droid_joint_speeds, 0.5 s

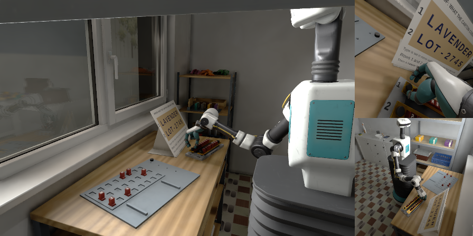R joints 26 28 93 20 -78 12, 559 -414 63, -1 0 -100, 98 -20 -1, 29, tips 15 24 125, 24 67 126, 6 68 125, -10 40 62, -22 41 56. Torso joints 287. Base. Camera 134 749 544, 40 -88 -25, -91 -41 2

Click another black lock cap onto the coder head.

[0.10, -0.05, -0.18, -0.03, 0.07, -0.08, 0.71, 0.000, 0.000, 0.000, 0.000, 0.000, 0.000, 0.000, 0.000, 0.000, 0.000, 0.000, 0.007, 0.001, 0.000, 0.003, 0.000, 0.000, 0.000, 0.000]
